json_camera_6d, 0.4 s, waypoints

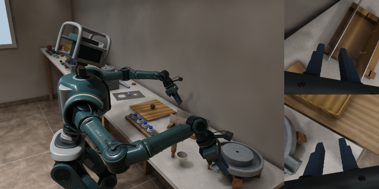R 310 278 867, 56 81 17, -27 37 -89, 27. L 253 50 1559, 53 84 13, -33 35 -88, 27. Base. Camera 777, 4 -92 -39
{"right": {"position": [0.310, 0.278, 0.867], "rotation": [0.785, -0.450, -0.426, -0.269, 0.372, -0.888], "gripper": 0.027}, "left": {"position": [0.253, 0.050, 1.559], "rotation": [0.778, -0.425, -0.463, -0.332, 0.348, -0.877], "gripper": 0.027}, "base": [0.000, 0.000, 0.000]}

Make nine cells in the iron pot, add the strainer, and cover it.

{"right": {"position": [0.310, 0.278, 0.867], "rotation": [0.785, -0.450, -0.426, -0.269, 0.373, -0.888], "gripper": 0.027}, "left": {"position": [0.335, 0.097, 1.501], "rotation": [0.649, -0.342, -0.679, -0.617, 0.284, -0.733], "gripper": 0.027}, "base": [0.000, 0.000, 0.000]}
